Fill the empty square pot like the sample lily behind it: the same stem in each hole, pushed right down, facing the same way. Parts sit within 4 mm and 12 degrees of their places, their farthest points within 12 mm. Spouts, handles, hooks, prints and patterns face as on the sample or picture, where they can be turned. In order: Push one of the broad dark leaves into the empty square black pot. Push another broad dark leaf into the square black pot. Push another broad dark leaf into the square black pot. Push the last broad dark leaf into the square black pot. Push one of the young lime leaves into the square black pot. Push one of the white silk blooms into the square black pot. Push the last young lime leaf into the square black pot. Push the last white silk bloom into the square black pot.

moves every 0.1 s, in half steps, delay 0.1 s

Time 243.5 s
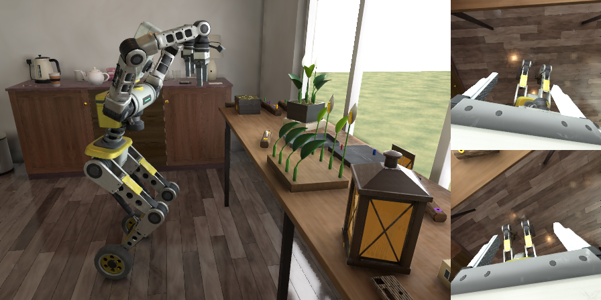C521 R475553591500600500488500401110e411520566 L454555680500600500489500401110e421524740

hold
R500496500 L500496500
R500488500e500488500 L500488500e500488500
R500478500e500476500 L500478500e500476500
R500468500e500466498 L500468500e500466500
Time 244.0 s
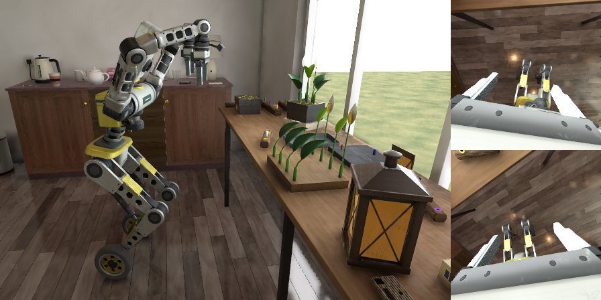C521 R475551591500600500488500401110e411519566 L454553680500600500489500401110e421523740

R500460500e500460500 L500460500e500460500
R500450500e501456504 L500450500e500456498
R500448500e503458504 L500448500e499456496
R500452500e502460502 L500454500e500458498
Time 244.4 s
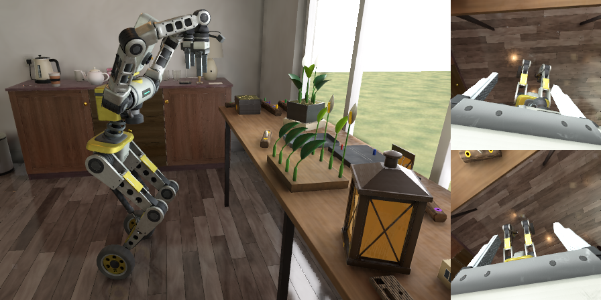C521 R475541591500600500488500401110e411511566 L454544680500600500489500401110e421515740

R500458500e500460500 L500458500e500460500
R500462500e500460500 L500462500e500460502
R500462500e500458500 L500460500e500460500
R500462500e500458498 L500462500e500460502
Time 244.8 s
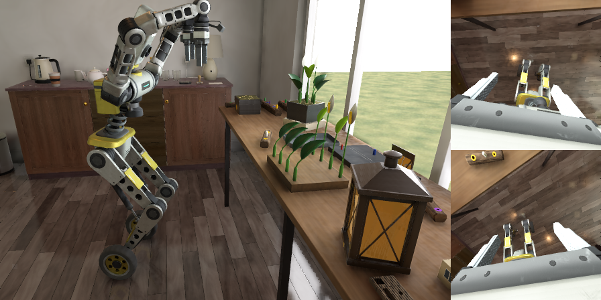C521 R475532591500600500488500401110e411502566 L454535680500600500489500401110e421506740

R500460500e500458498 L500460500e500458500
R500458500e500458500 L500458500e500458500
R500456500e500458500 L500456500e500458500
R500458500e500458500 L500458500e500458500
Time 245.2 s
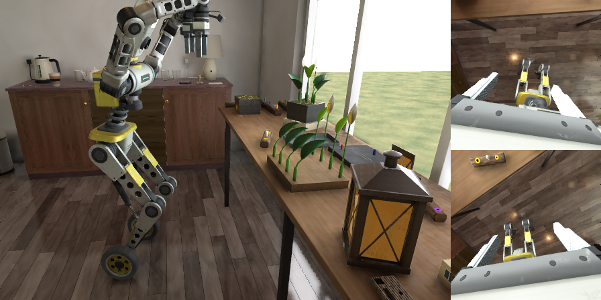C521 R475523591500600500488500401110e411493566 L454526680500600500489500401110e421497740

R500460500e500458500 L500460500e500458500
R500460500e500458500 L500460500e500458500
R500458500e500458500 L500460500e500458500
R500458500e500458500 L500458500e500458500
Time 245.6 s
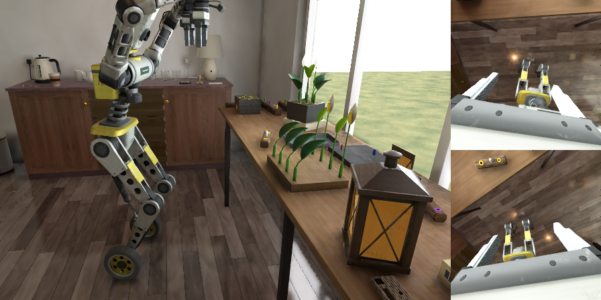C521 R475514591500600500488500401110e411484566 L454517680500600500489500401110e421488740

R500458500e500458500 L500458500e500458500
R500460500e500458500 L500458500e500458500
R500464500e500458498 L500464500e500460502
R500474500e497462494 L500474500e501464504
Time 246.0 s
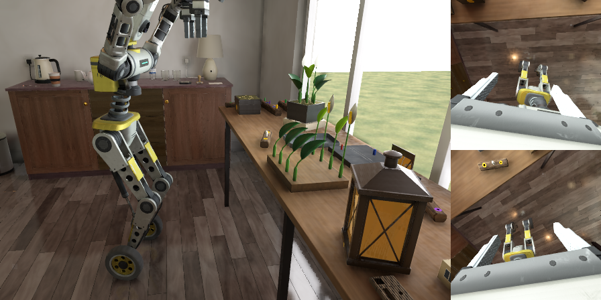C521 R475505591500600500488500401110e411475566 L454508680500600500489500401110e421478740

R500484500e497476496 L500486500e501478504
hold
hold
L500498500
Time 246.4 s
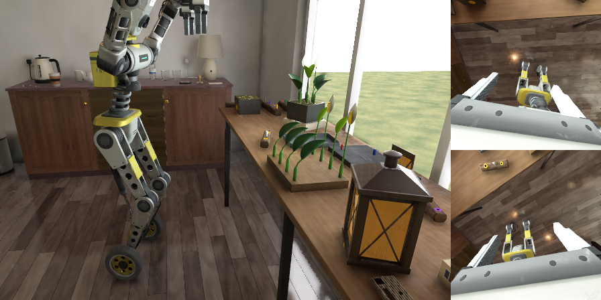C521 R475502591500600500488500401110e411469566 L454505680500600500489500401110e421473740

B505500494
B516500483
B530499469
L508502497 B543498456
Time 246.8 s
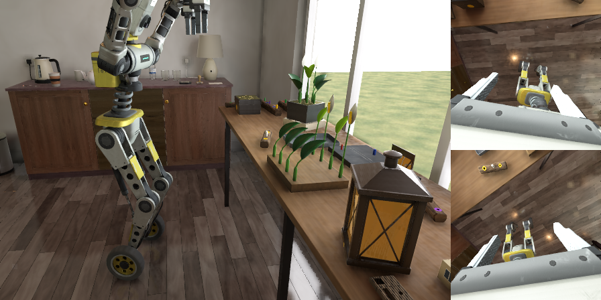C521 R476502588501600500484500401110e412470565 L458505677501600500485500401110e426474739

R505504495 B553497445
L503500495 B559497438
R499500496 B562497434
B563496434
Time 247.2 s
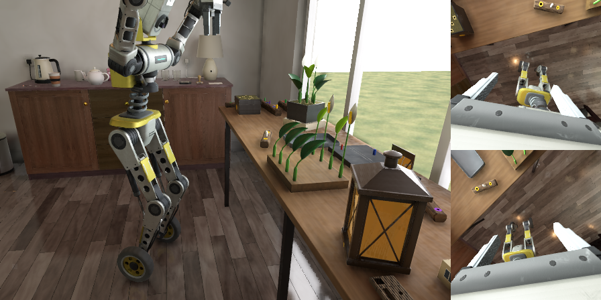C521 R488502566500600500468500405110e419470555 L485505657500600500469500405110e460473725

B560496437
B553497444
B544498453
R497498505 B532499465
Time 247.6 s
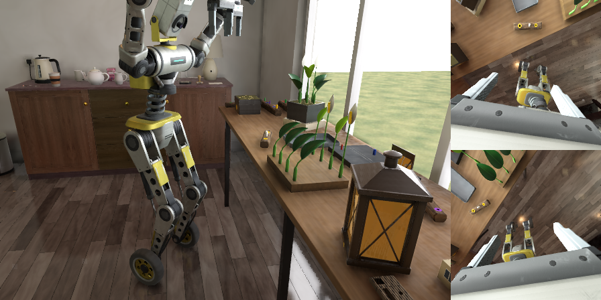C521 R495503541500600500451500413110e426470543 L509505632500600500452500412110e498473702

R499498504 L497498505 B519499479
B507500491
R497496505 B501500490
B502500479
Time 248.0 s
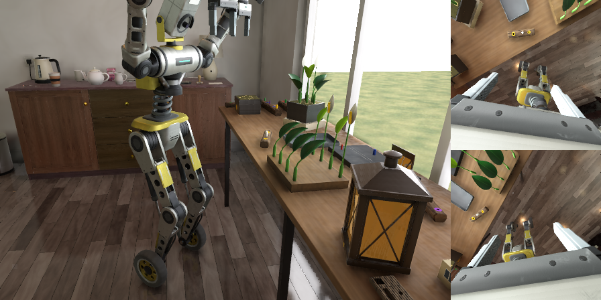C521 R496503534500600500446500416110e428470538 L515505623500600500447500415110e511473692

B505500463
B507500450
B509500439
R496500501 L498500500 B510499432
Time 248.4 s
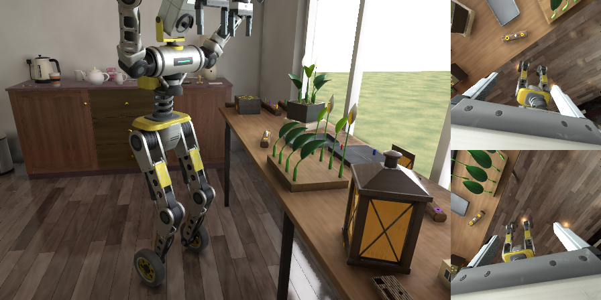C521 R486502526500600500437500423110e420470538 L515505612500600500438500422110e518473683

L500500498 B510499427
B510499425
B510500427
B509500432
